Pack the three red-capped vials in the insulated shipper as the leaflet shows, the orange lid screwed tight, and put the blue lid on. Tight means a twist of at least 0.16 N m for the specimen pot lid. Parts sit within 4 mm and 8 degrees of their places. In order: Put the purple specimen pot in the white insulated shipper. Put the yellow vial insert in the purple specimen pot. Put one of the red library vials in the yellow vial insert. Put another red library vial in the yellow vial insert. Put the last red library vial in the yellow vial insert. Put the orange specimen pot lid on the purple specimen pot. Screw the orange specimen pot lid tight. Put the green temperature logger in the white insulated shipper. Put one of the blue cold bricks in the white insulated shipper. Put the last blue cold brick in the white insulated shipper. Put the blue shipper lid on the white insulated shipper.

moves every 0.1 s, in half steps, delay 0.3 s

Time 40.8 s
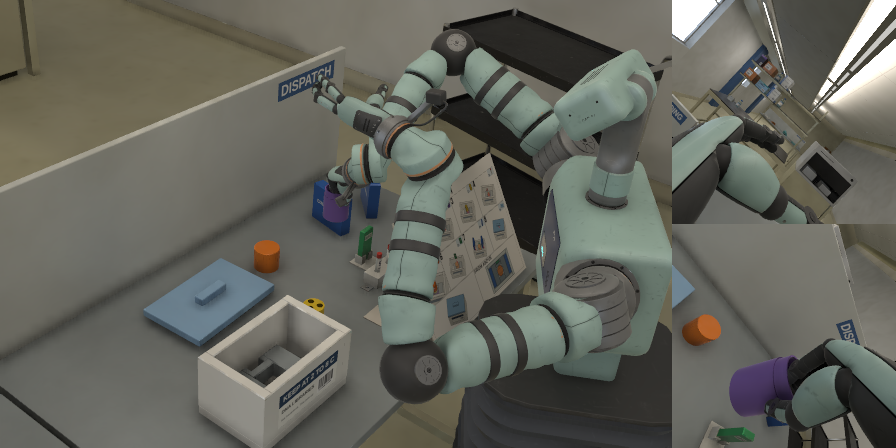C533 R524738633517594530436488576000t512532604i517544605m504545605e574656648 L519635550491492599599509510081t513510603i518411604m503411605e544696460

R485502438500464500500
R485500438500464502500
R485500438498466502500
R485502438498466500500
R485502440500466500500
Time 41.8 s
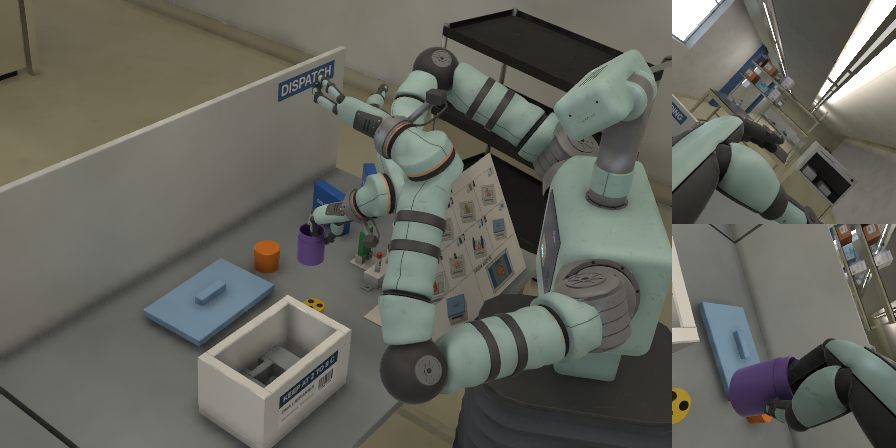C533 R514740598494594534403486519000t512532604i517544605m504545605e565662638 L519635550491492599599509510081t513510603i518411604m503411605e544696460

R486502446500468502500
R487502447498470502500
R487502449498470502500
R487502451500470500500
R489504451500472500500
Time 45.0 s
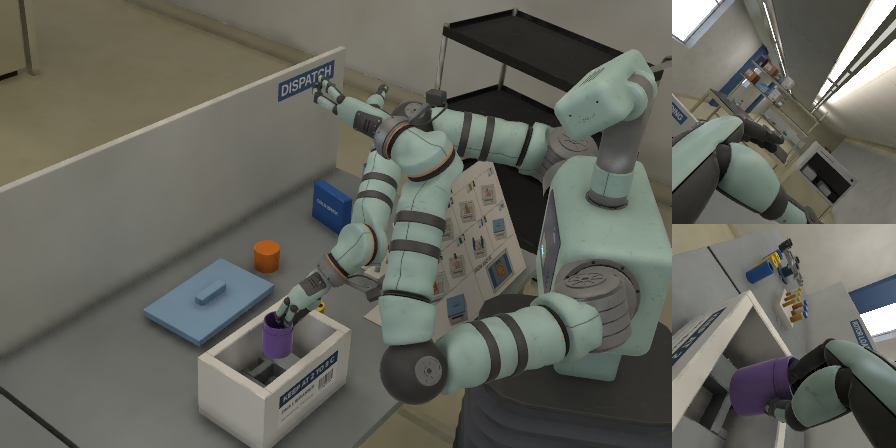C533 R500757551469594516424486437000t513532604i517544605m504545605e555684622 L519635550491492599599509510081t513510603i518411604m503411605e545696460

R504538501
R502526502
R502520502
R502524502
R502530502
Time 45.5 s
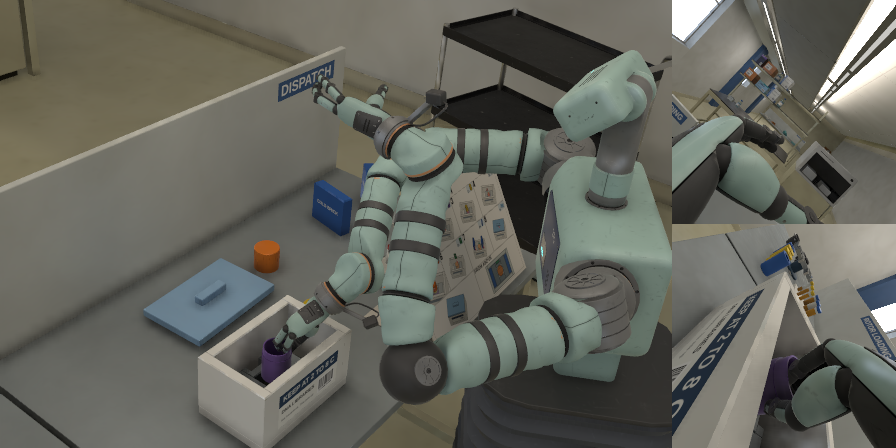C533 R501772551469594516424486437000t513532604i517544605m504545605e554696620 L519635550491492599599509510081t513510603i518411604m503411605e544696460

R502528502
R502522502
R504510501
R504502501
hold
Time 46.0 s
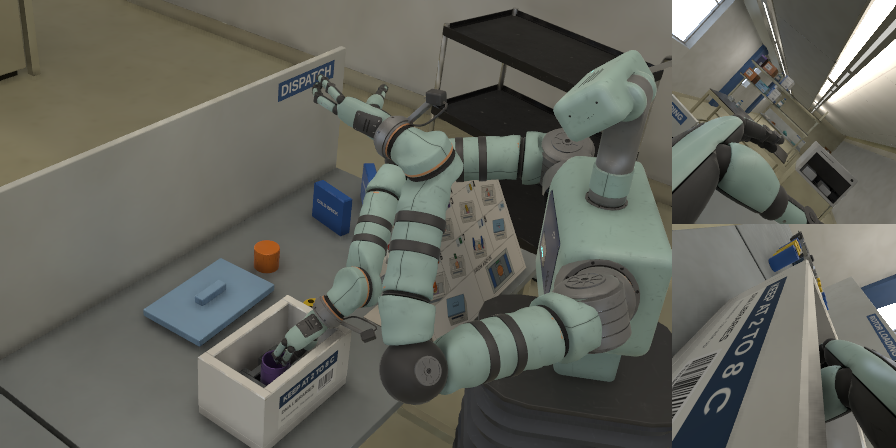C533 R500780552468593516424485437000t513532604i517544605m504545605e555703619 L519635550491492599599509510081t513510603i518411604m503411605e544696460

hold
Rt500511496i500495498m500495498
R502498502t500504499i500498499m500498499
Rt500499500i500501500m500501500
R502496502t500499500i500501500m500501500
Rt500498500i500502500m500502500
Rt500498500i500503500m500502500
Rt500495500i500507500m500507500
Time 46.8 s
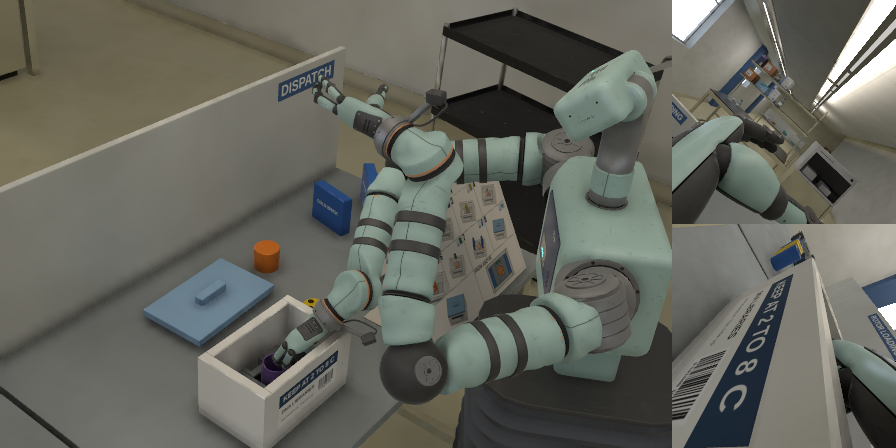C533 R501781552468593516424485437003t513530604i518545605m504546605e555705619 L519635550491492599599509510081t513510603i518411604m503411605e544696460

Ri500507500
Rt500497500
R502494502i500504500m500503500
R502480502t500494500i500508501m500507500
R502464500t500488501i500513501m500512500e496470501
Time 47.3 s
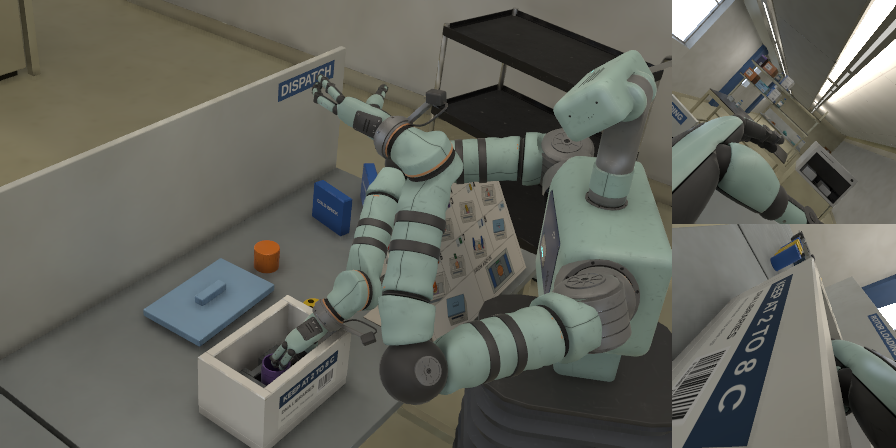C533 R500781552468593516424485437014t513525604i518552605m504552605e555705619 L519635550491492599599509510081t513510603i518411604m503411605e544696460

R502452502t500483500i500516500m500516500e496460503
R503442504t500481500i500518500m500518500e497456507
R502426510500498500500t500485500i500514500m500515500e501440518
R498414521499496496500
R490420546496492490500
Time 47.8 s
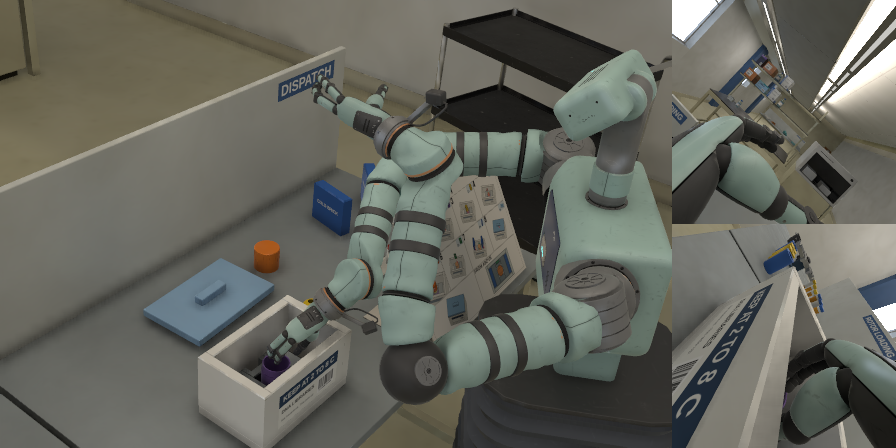C533 R500773552468593516424485437042t513512605i518567605m504567605e554699620 L519635550491492599599509510081t513510603i518411604m503411605e545696460

R484440574496488487500
R480468593495484483500
R481494601494482479500
R487502600493484481500e519464529
R496502594493486483500e525522565
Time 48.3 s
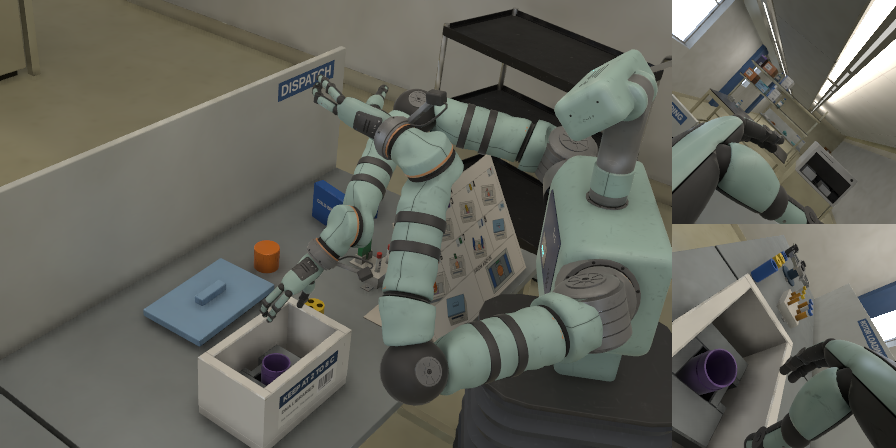C533 R497755564475596512428490431066t513500605i518578606m504579605e557681630 L519635549491492599599509510081t513510603i518411604m503411605e545696460

R528504580493484483500e535542583
R565508570493482483500
R577518556495484485500
R574536540498488486500
R552548521498492490500
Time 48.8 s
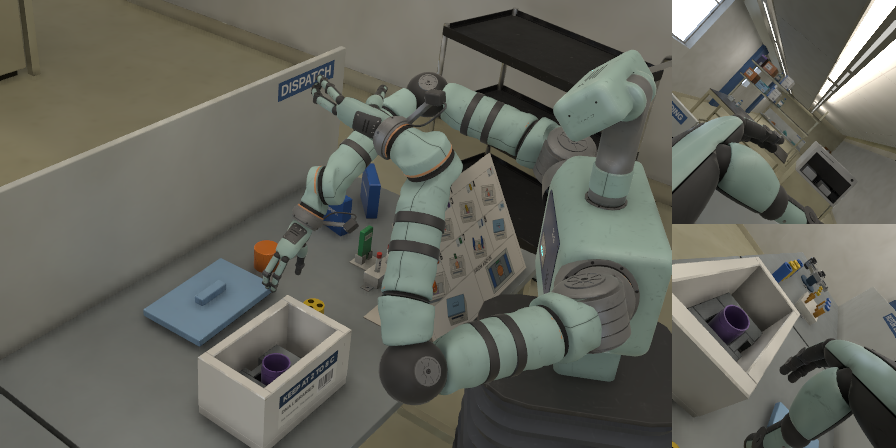C533 R498756589491600503439496421066t513500605i518578606m504579605e564679647 L519635550491492599599509510081t513510603i518411604m503411605e545696460

R528558509499496494500
R513552502
R506536499500498498500
R504518499
R504504499
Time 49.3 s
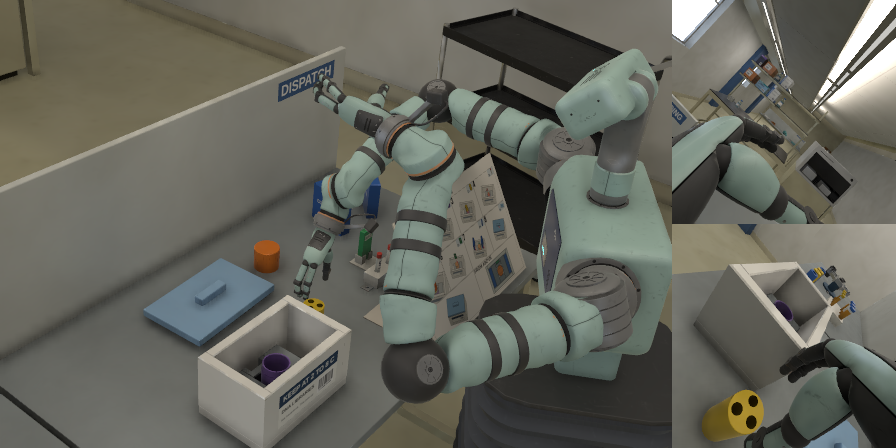C533 R512768597499600500445500417066t513500605i518578606m504579605e572688659 L519635550491492599599509510081t513510603i518411604m503411605e545696460

hold
hold
hold
R502498500
hold
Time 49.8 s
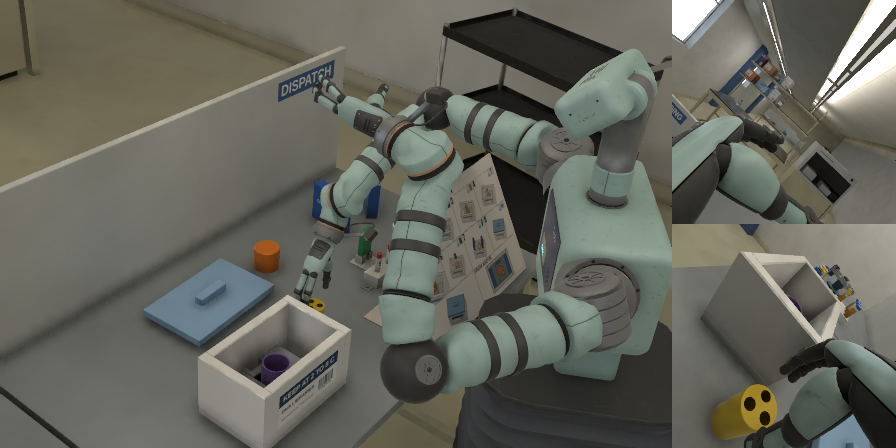C533 R512772597500600500445500416066t513500605i518578606m504579605e572692659 L519635550491492599599509510081t513510603i518411604m503411605e545696460

R502498498
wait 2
R504506499m500499500e495502495
R504516499t500504500i500496500m500495500
R504524499
R504526499500502502500m500495500
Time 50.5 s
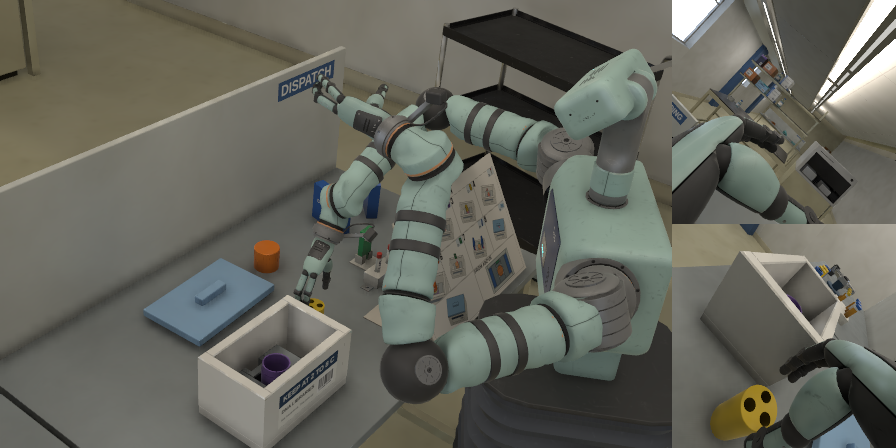C533 R512773597500600500445500416066t513500605i518578606m504579605e571692659 L519635550491492599599509510081t513510603i518411604m503411605e545696460

R502520500t500504500i500497500
R502514500t500502500i500499500m500499500
Rt500508500i500495500m500497500
Rt500500499i500501500m500499500
Rt500506500i500496500m500497500
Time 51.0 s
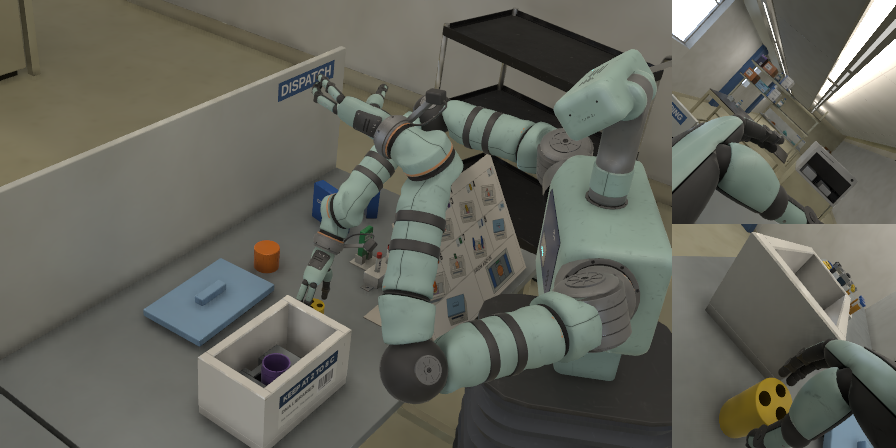C533 R512779597499600500445500417057t513504605i518574606m504573605e570695657 L519635550491492599599509510081t513510603i518411604m503411605e545696460

R504498499t500498500i500501500m500501500
hold
Rt500502500i500499500m500497500
Rt500504500i500492500m500495500
Ri500490500
Rt500504500i500496500m500495500
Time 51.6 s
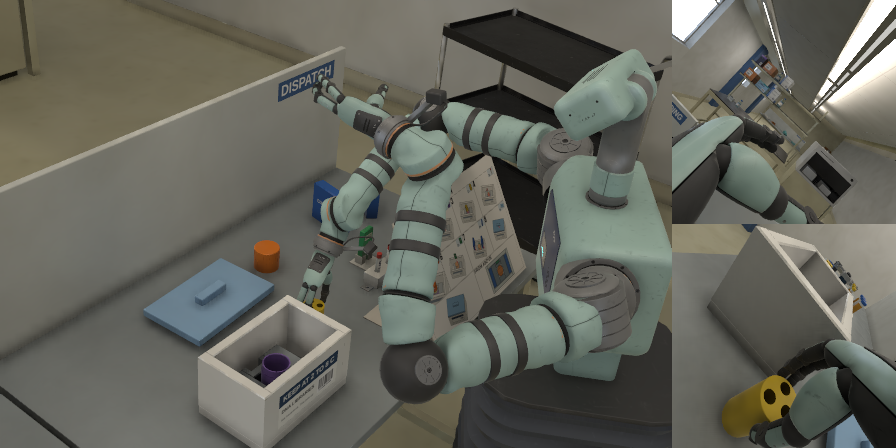C533 R513780597499600500445500417052t513508605i518572606m504572605e570696657 L519635550491492599599509510081t513510603i518411604m503411605e545696460

Rt500500499i500499500m500495500
Rt500505499i500496499m500499499
Rt501511499i500492499m500498499
Rt501516498i500490498m500497499
R502494500
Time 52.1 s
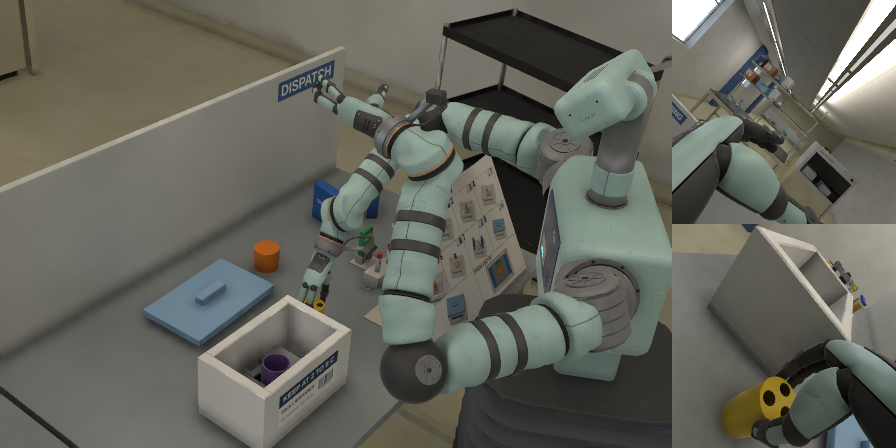C533 R513780597499600500445500417042t513511604i518565606m504565606e570696657 L519635550491492599599509510081t513510603i518411604m503411605e545696460

R502480500t501515498i499488498m500494499
R502464498
R501442496
R501420494500498500500t501516497
R501408492e507446503
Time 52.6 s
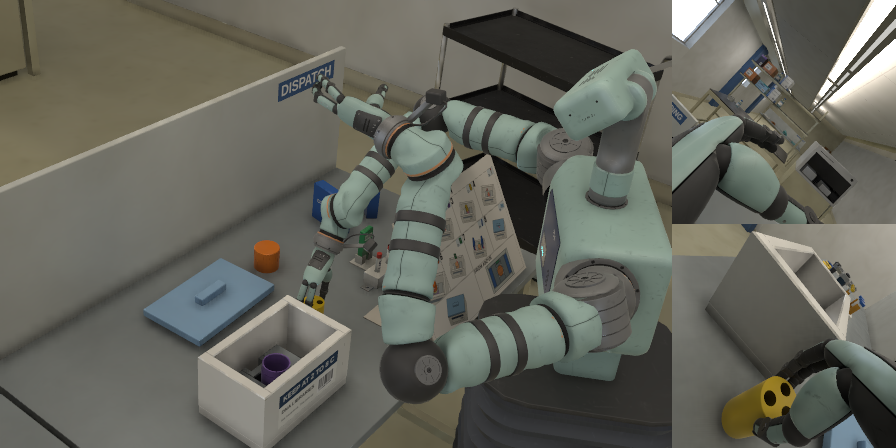C533 R512778597499600500445500417039t513513604i518563605m504565605e570695658 L519635550491492599599509510081t513510603i518411604m503411605e545696460

R500404486500496498500
R496404476500494498500
R490406467500492500500
R486416454500488500500
R481428440500484500500
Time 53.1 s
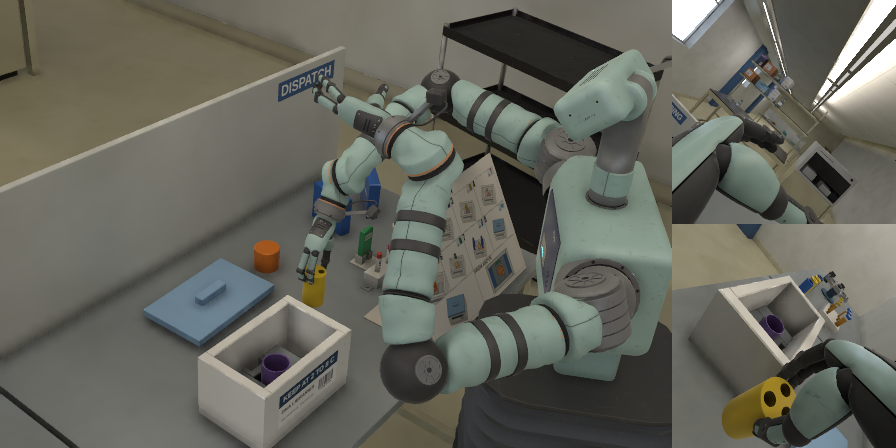C533 R512755594500600500447500415039t513513604i518563605m504564605e572682659 L519635550491492599599509510081t513510603i518411604m503411605e545696460

R475448427500480500500e460492444
R471468416500478500500
R470488412500476500500
R471502414500476500500
R473510417500478502500
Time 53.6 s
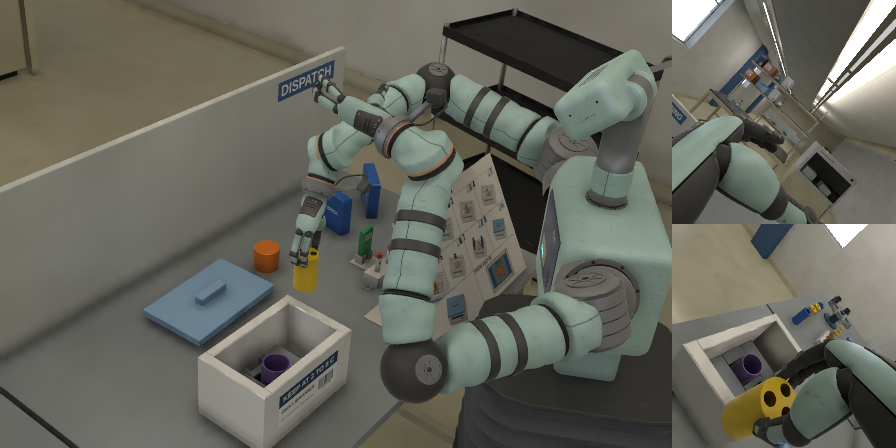C533 R506736578500600500460500408039t513513604i518563605m504564605e567675650 L519635550491492599599509510081t513510603i518411604m503411605e544696460

R476512423500480502500e466530412
R478514435498484502500e474534419
R483518446498486502500e482546430
R490522467500490502500e489542451
R495518485
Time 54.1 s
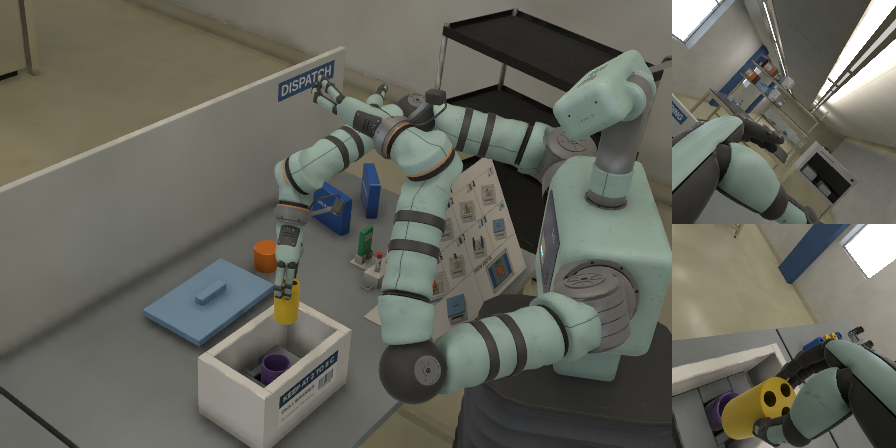C533 R498738555500600501481501402039t513513604i518563605m504564605e556683627 L519635550491492599599509510081t513510603i518411604m503411605e544696460

R499508496
R502500502
hold
hold
hold
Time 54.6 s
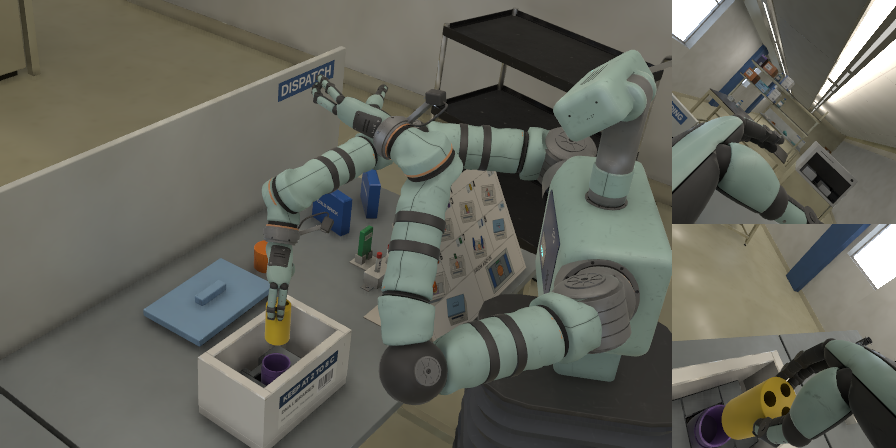C533 R496743548500600501487500401039t513513604i518563605m504564605e553690616 L519635550491492599599509510081t513510603i518411604m503411605e544696460

hold
hold
R503494504
hold
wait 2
R504512501498502500500
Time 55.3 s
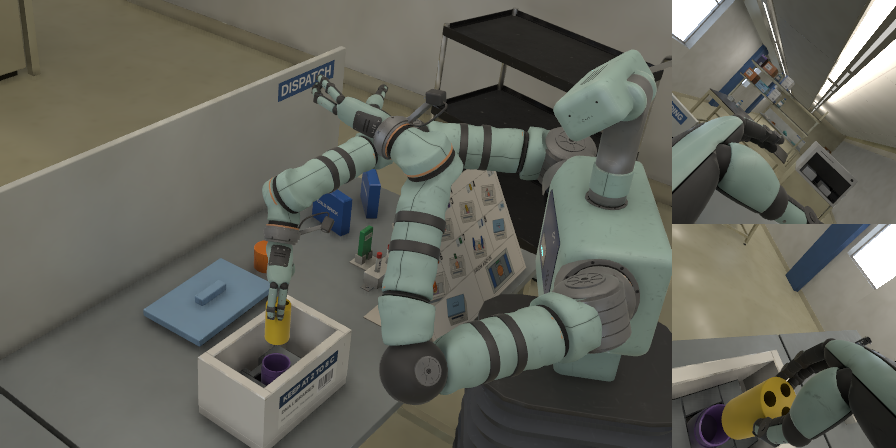C533 R496743548500600500486500401039t513513604i518563605m504564605e553690616 L519635550491492599599509510081t513510603i518411604m503411605e545696460

R506530501498504500500
R506546501
R504556501
R502548502
R502534500
R504526501
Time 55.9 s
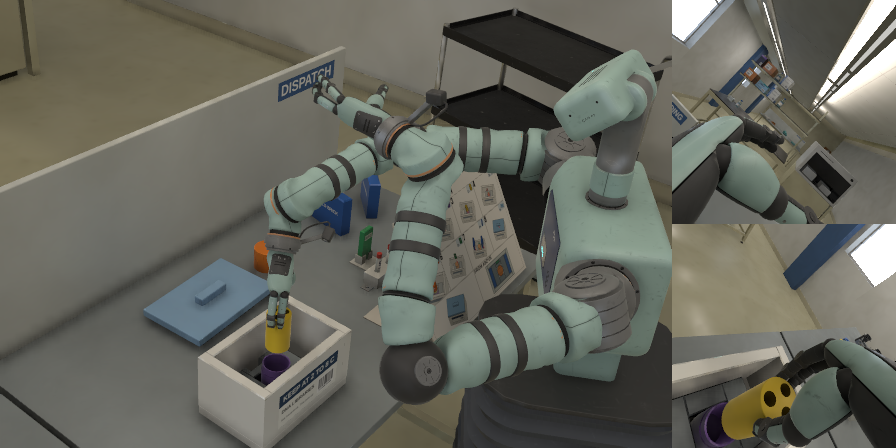C533 R496749548500600500485500401039t513513604i518563605m504564605e554694617 L519635550491492599599509510081t513510603i518411604m503411605e545696460

R504522501
R504530501
R504538501
R502542502
R502540502e503524481
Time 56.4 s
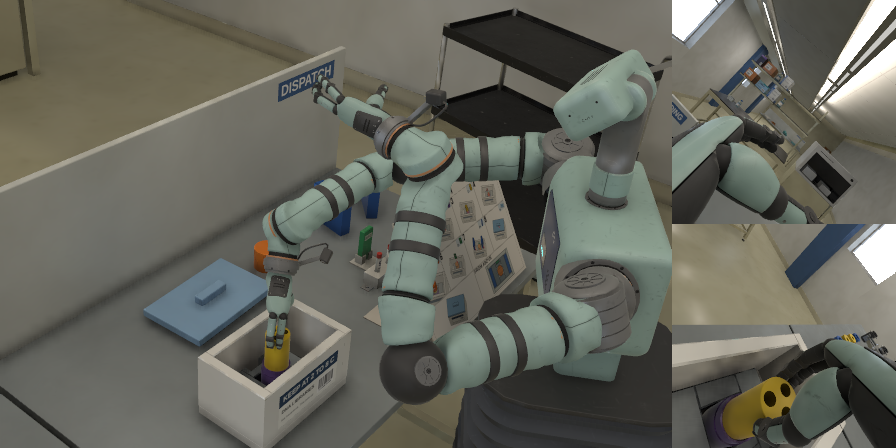C533 R496760548500600500485500401039t513513604i518563605m504564605e554701615 L519635550491492599599509510081t513510603i518411604m503411605e545696460

R504534501
R504526501
R502512502
hold
hold
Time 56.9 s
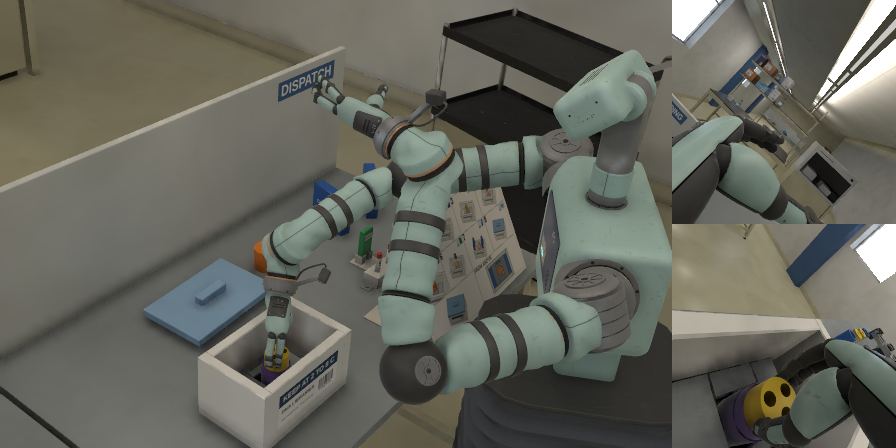C533 R496772548500600500485500401039t513513604i518563605m504564605e555708612 L519635550491492599599509510081t513510603i518411604m503411605e544696460

R504498501t501512498i500492498m500497499
Rt500504500i500497500m500499500
Rt500499500i500501500m500501500
Rt500499500i500501500m500501500
Rt500498500i500502500m500502500
Rt500498500i500502500m500502500
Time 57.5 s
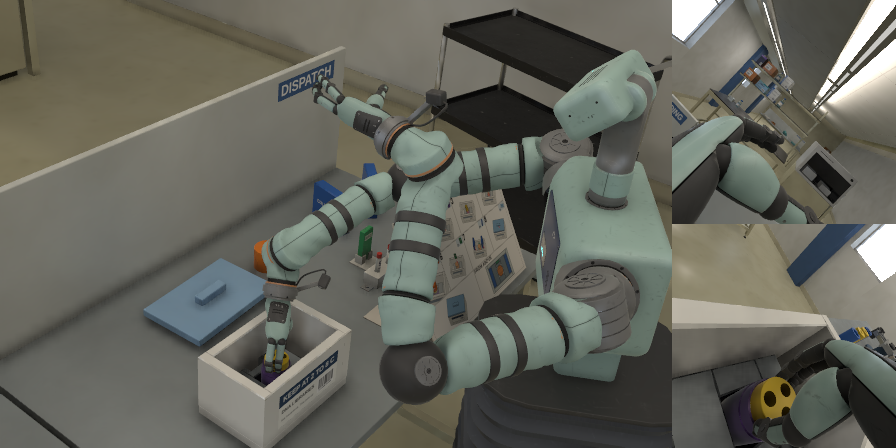C533 R496774548500600500485500401041t512511604i518565606m504565605e555710611 L519635550491492599599509510081t513510603i518411604m503411605e544696460

Rt500495500i500507500m500505500
Rt500497500i500506500
hold
Ri500501500
hold
R505496503
hold
R504496501
hold
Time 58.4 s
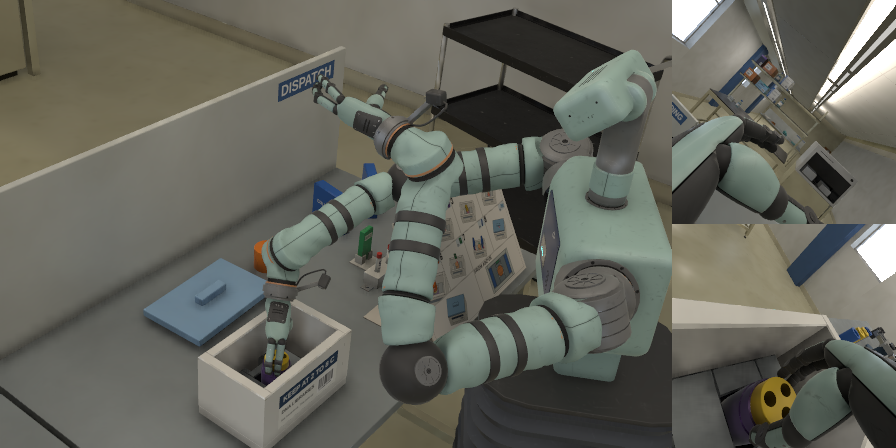C533 R496774548500600500485500401052t512507604i518571606m504571605e555710611 L519635550491492599599509510081t513510603i518411604m503411605e544696460

hold
R504480501t500506500i500495500m500495500
R505462503t500511500i500490500
R508448513t500505500i500493500m500495500
R514440524t500504500i500495500m500495500
R529444548t500503500i500497500m500495500e504456568
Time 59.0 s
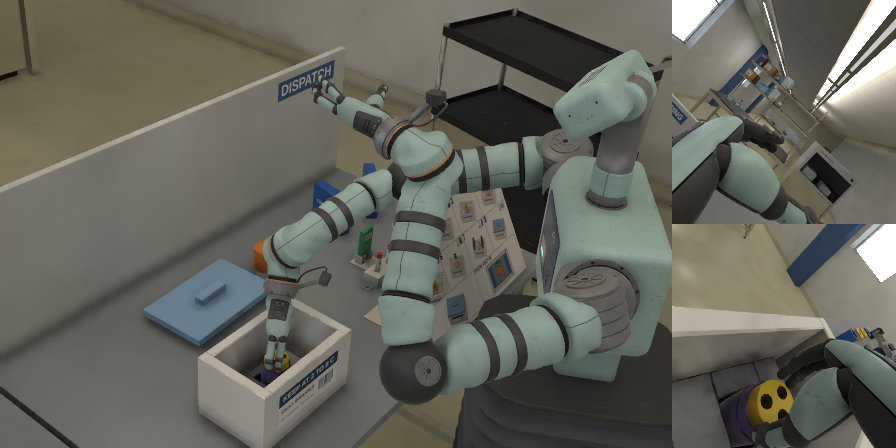C533 R496771548499600500485500401047t512509604i518569606m504569605e555709612 L519635550491492599599509510081t513510603i518411604m503411605e544696460

R541454570t500502500m500499500e516456591
R549468583500502498500t501507499i500494499m500499500e525468595
R552482588t500501500i500499500e532480592
R550492591t501506499i500497499m500497499e539488587
R550498591t500499500i500502500m500498500e545494582
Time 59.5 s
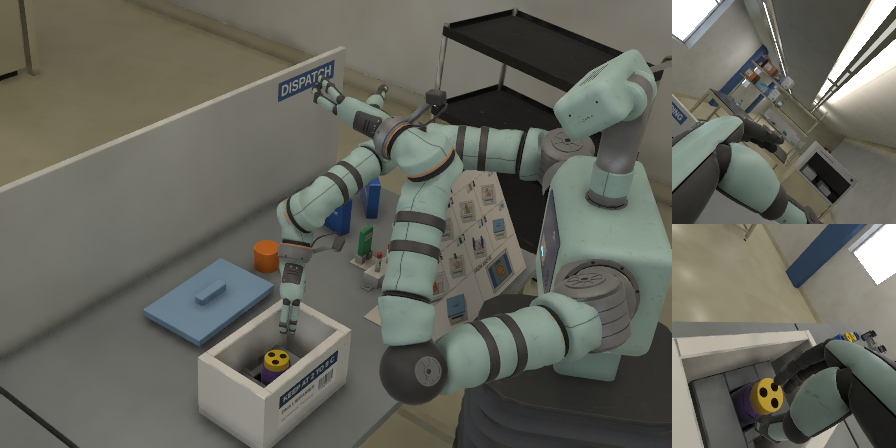C533 R503758560499600500484500401033t512516605i518561606m504563605e556698629 L519635549491492599599509510081t513510603i518411604m503411605e545696460

R552504588i500502500e550496577
R552506588
R550508589
R550510589500502498500
R550512587
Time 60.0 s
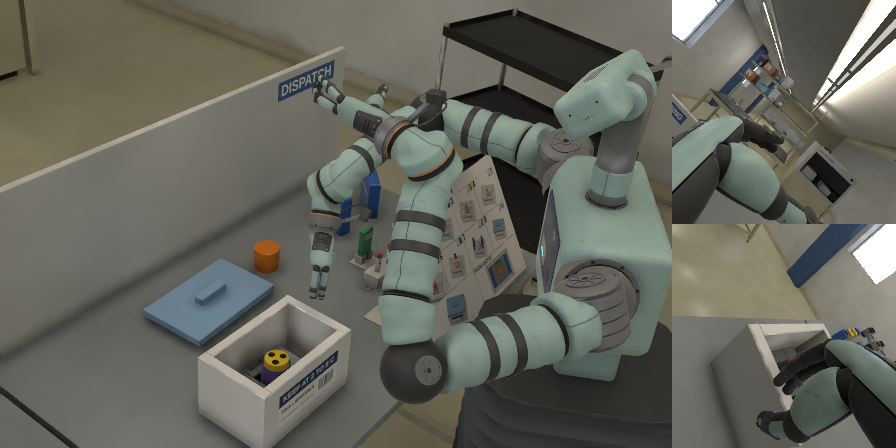C533 R516758585499600500484499401029t513519604i518560605m504561605e567693654 L519635550491492599599509510081t513510603i518411604m503411605e545696460

R549514585e559498547
R547512581
R546512579
R544512578
R543512574
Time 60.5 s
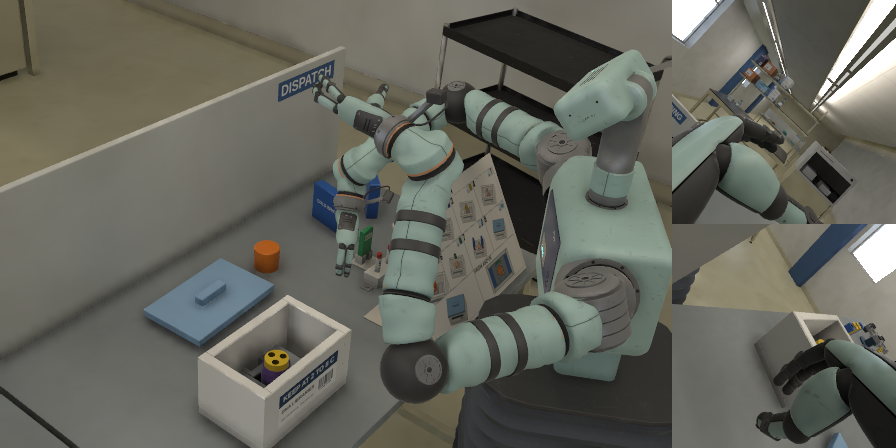C533 R529761609499600499483499402030t513518604i518561605m504561605e585693671 L519635550491492599599509510081t513510603i518411604m503411605e544696460

R541512570
R540512568502502500500
R538514565e541492513 L502498498
R537514561e534492510
R534516555e528496507
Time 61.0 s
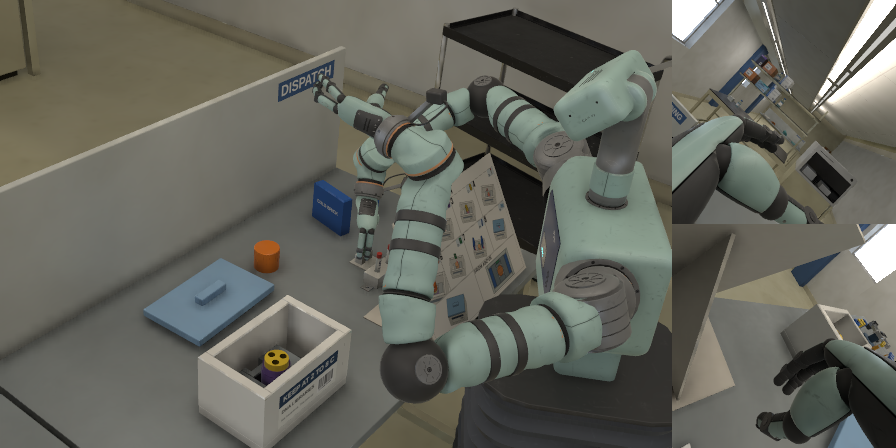C533 R540765631500600499482499402030t513518604i518561605m504561605e601693680 L519635550491492599599509510081t513510603i518411604m503411605e544696460

R528518546
R520514533
R514514520
R506506509
R502500502
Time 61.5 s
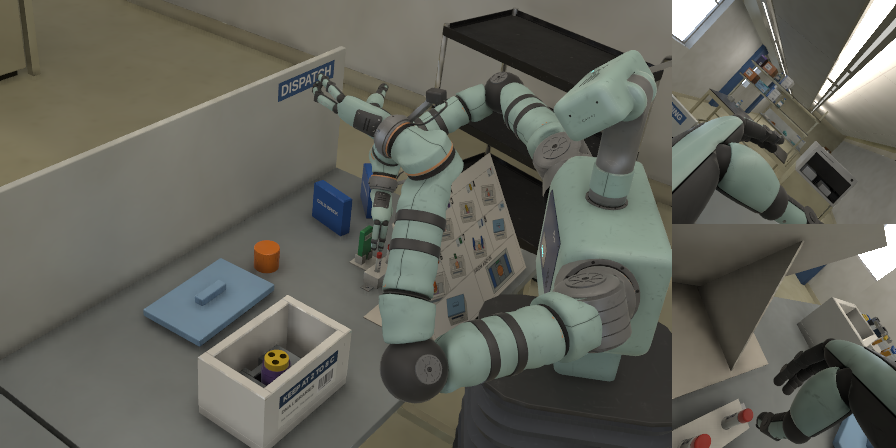C533 R548770646500600500482500402030t513518604i518561605m504561605e611691683 L519635550491492599599509510081t513510603i518411604m503411605e544696460

hold
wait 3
R501496496
R499498494
hold
hold
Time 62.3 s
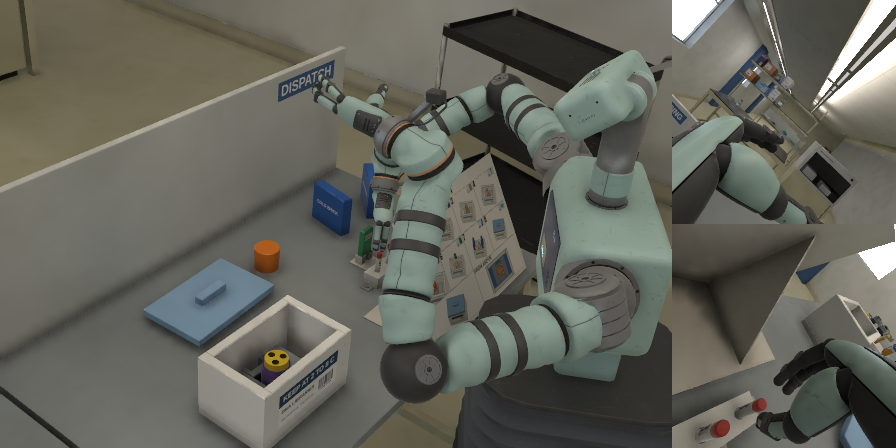C533 R549772649500600500482500402030t513518604i518561605m504561605e612692684 L519635550491492599599509510081t513510603i518411604m503411605e544696460

R502496498
hold
R504502497t500504500i500496500m500495500
R504512497500502500500
R504522497i500495500m500495500
R501528496t500501500i500499500m500499500
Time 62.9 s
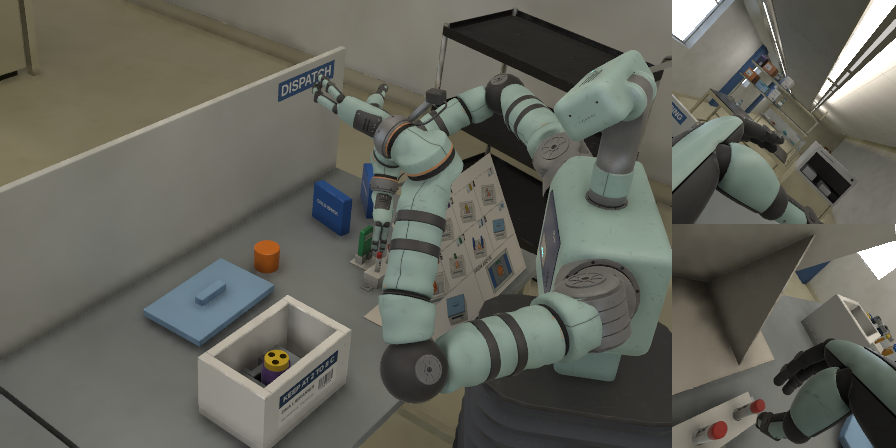C533 R549772648500600500482500402030t513518604i518561605m504561605e612692684 L519635550491492599599509510081t513510603i518411604m503411605e544696460

R502526498t500503500i500498500m500499500
R502520500t500500501
R502512498t500502500i500498500m500499500
Rt500507498i500494499m500496499
Rt500501500i500499500m500499500
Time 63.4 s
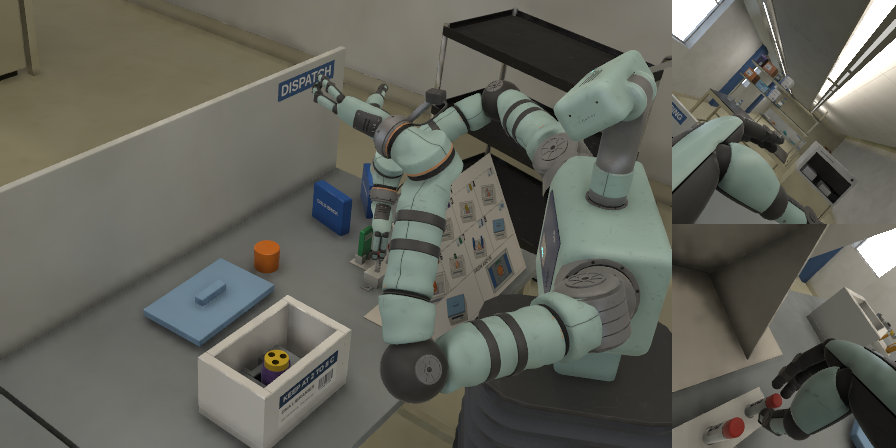C533 R549779648500600500481500402021t513523604i518556605m504556605e611696683 L519635550491492599599509510081t513510603i518411604m503411605e544696460

Ri500501500
hold
Rt500503500i500496500m500496500
Rt500505500i500496500
Ri500496500m500495500
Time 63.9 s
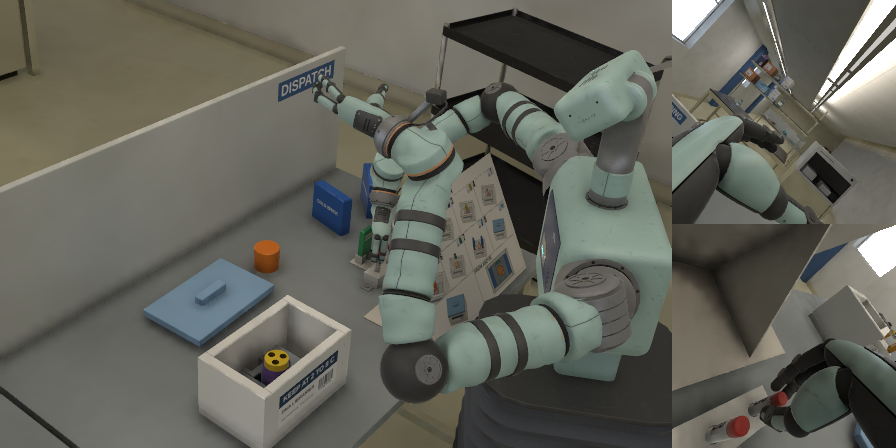C533 R549781648500600500481500402017t513524604i518554605m504554605e610697683 L519635550491492599599509510081t513510603i518411604m503411605e544696460

Rt500504500i500496500m500496500
Rt500502500i500499500m500499500
Rt500506498i499497499m500499499
Rt500508497i499496498m500499499
Rm500498499
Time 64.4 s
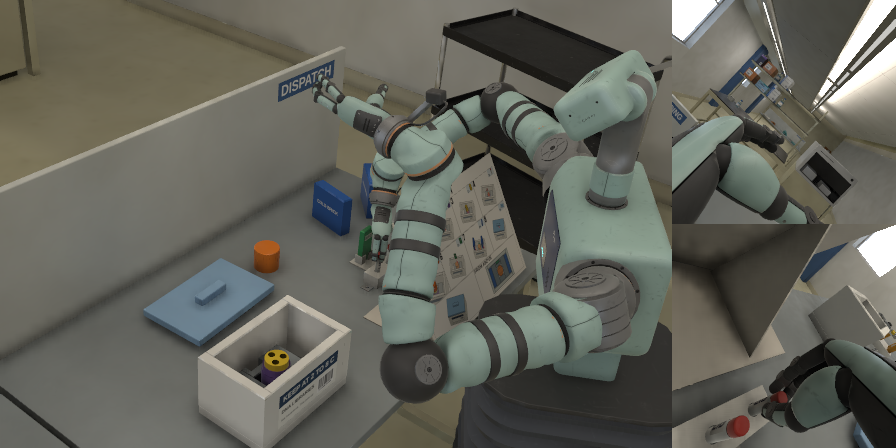C533 R549781648500600500481500402008t513528605i518549605m504549605e610697683 L519635550491492599599509510081t513510603i518411604m503411605e544696460

R502488498i500495499m500496499
R502474498t501505499i500496499m500497499
R502460498t500504499
R501454496i500497499
R493448485500502500500
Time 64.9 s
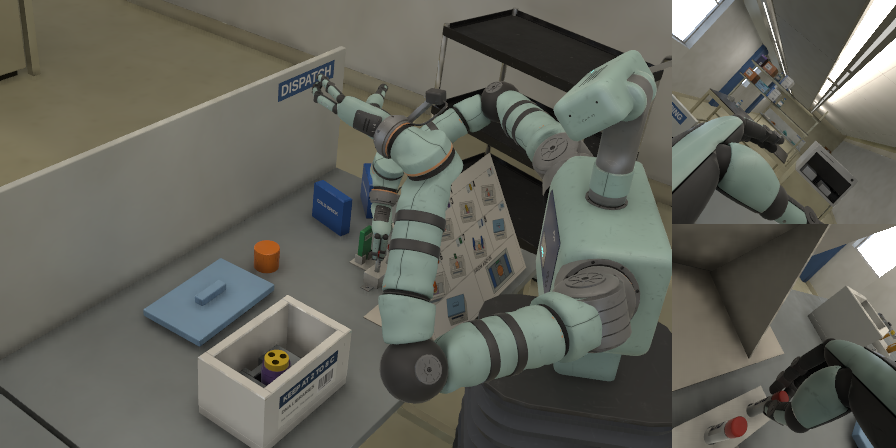C533 R549779648500600500481500402006t513530604i518549605m504549605e611697683 L519635550491492599599509510081t513510603i518411604m503411605e544696460

R481444463500504500500
R468442443500508500500e477480494
R457448426500510500500e458482489
R453454417500512500500
R450458413500512500500
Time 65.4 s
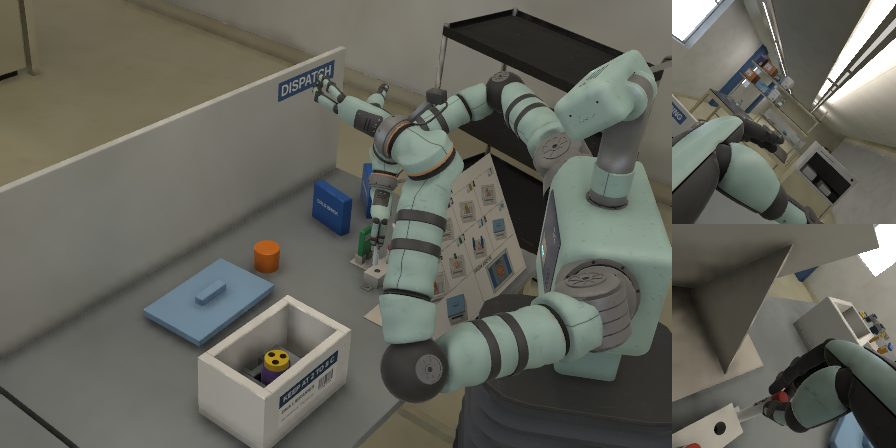C533 R546766642500600500478500402006t513530604i518548605m504549605e612691683 L519635550491492599599509510081t513510603i518411604m503411605e544696460

R450460411498512500500
R450466411498512500500
R450468411500512500500t501506498i500497499
R450468411500512502500t501507498i500496499m500497499
R450468411498512502500e428482450
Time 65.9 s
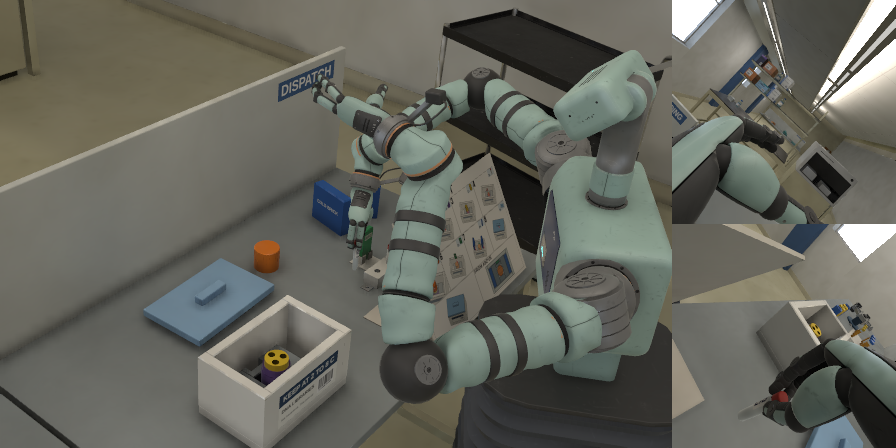C533 R532755619500600500468500405006t513530604i518548605m503549605e598687679 L519635550491492599599509510081t513510603i518411604m503411605e544696460

R450470411498512500500
R450472411500512502500
R453476415500512502500
R453476417500512502500
R453478419500512502500
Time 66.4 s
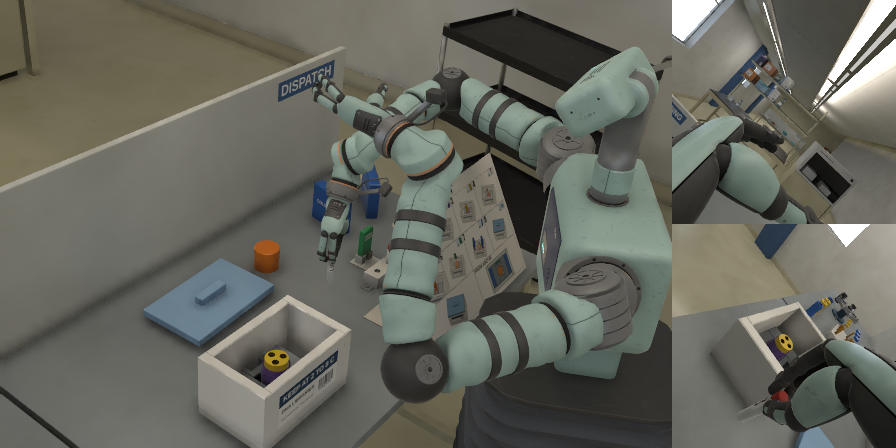C533 R518747594501600500457500410006t513530604i518548605m503549605e579683666 L519635550491492599599509510081t513510603i518411604m503411605e545696460

R454480423498512500500e450488425
R457482426498512500500
R459484428500510502500
R460488432500510502500
R463498437500510502500
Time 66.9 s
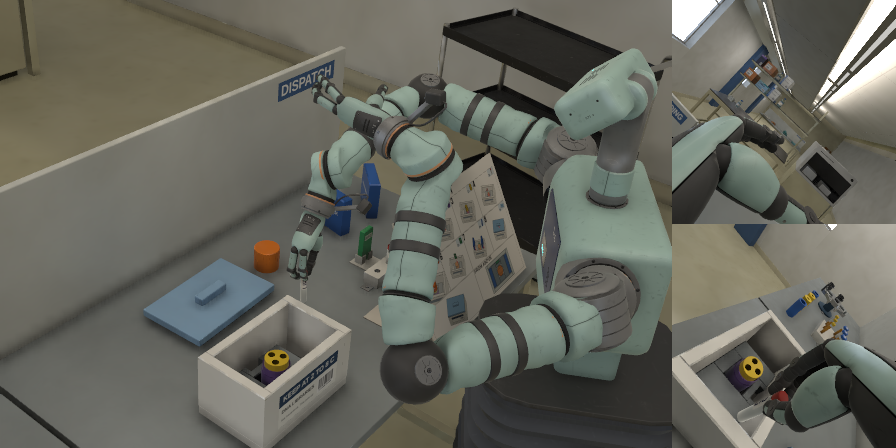C533 R505742571501600500447501415006t513530604i518548605m503549605e564679646 L519636550491492599599509510081t513510603i518411604m503411605e545696460

R465504441498508502500
R474512456498506502500
R486520476500506502500
R494516491
hold
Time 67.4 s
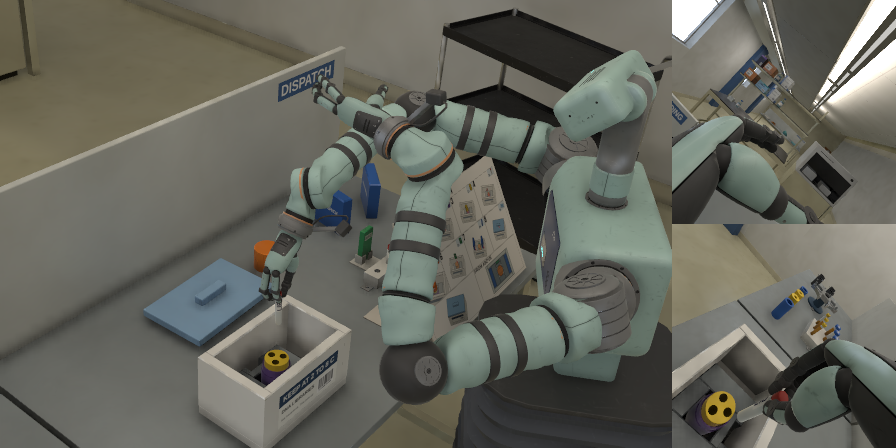C533 R495741552501600500440500420005t513530604i518548605m503549605e556681626 L519635550491492599599509510081t513510603i518411604m503411605e544696460

R503498504
hold
hold
R502498502
hold
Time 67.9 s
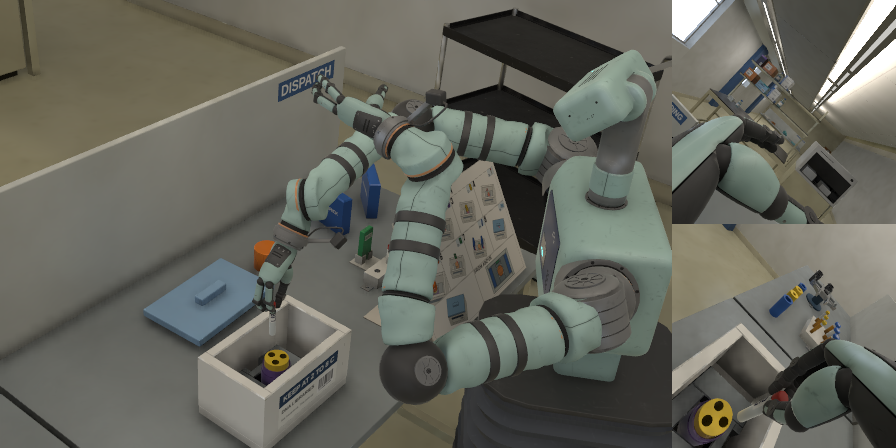C533 R493744550500600500439500421005t513530604i518548605m503549605e555683621 L519635550491492599599509510081t513510603i518411604m503411605e544696460

R503498506
R505498505
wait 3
R504502501494500503500
R506508501491500506500
R508528501493500505500e499518506
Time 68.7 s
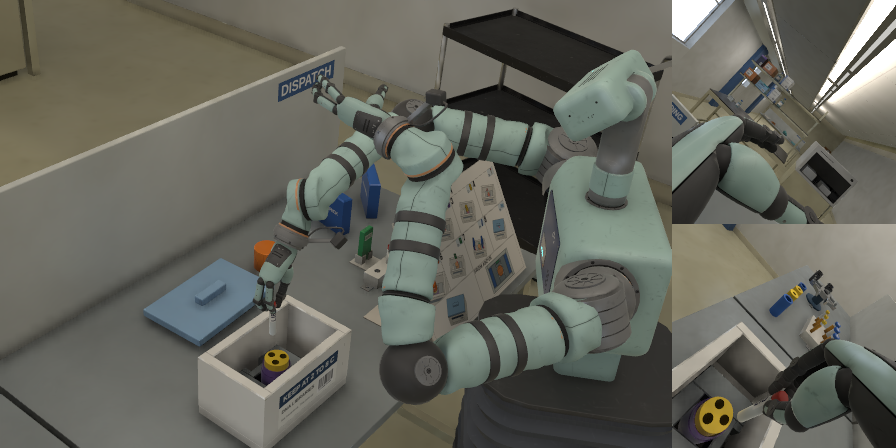C533 R493744550500600500439500421005t513530604i518548605m503549605e555683622 L519635550491492599599509510081t513510603i518411604m503411605e544696460

R507546503495500505500e498526502
R504542501e497526496
R502532500
R502520500
R504516501
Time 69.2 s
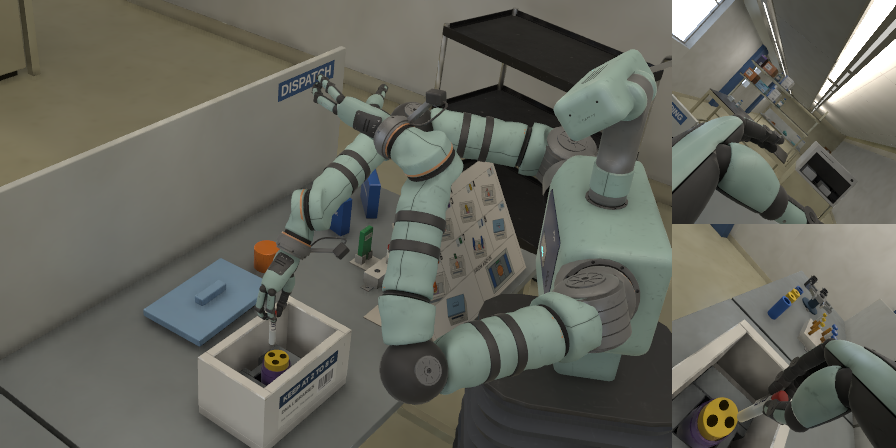C533 R494751550496600495439494421005t513530604i518548605m503549605e555686624 L519635550491492599599509510081t513510603i518411604m503411605e545696460

R505520503
R504526501500500500500
R504536501
R502542502t500506498i499496498m500496498
R502536502
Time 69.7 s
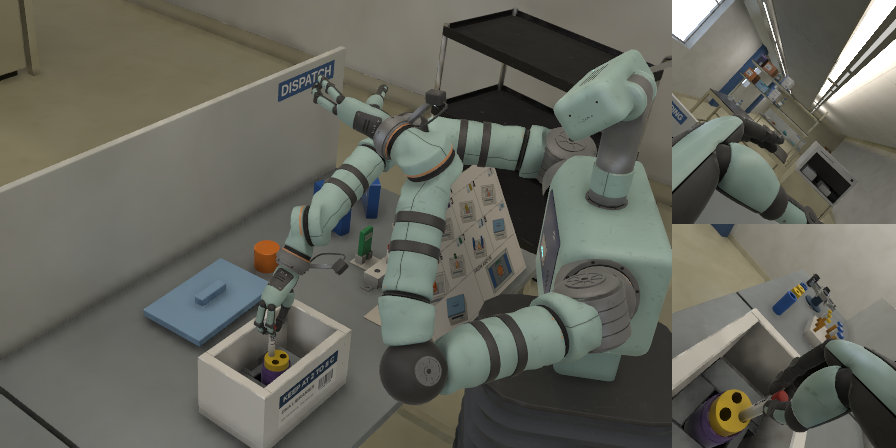C533 R494758550496600495439493421005t513530604i518548605m503549605e554691623 L519635550491492599599509510081t513510603i518411604m503411605e545696460

R504526499
R504512501t499503499i500498499m501498499
hold
hold
Rt500504499
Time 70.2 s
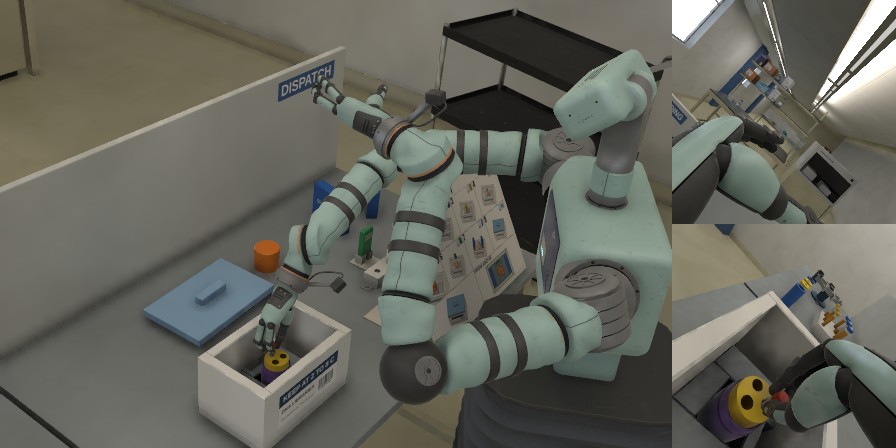C533 R494769550496600495439494421005t513530604i518548605m503548605e554699621 L519635550491492599599509510081t513510603i518411604m503411605e545696460

hold
hold
Rt500505499m500497499
hold
hold
Rt500503499i500499500m500498499
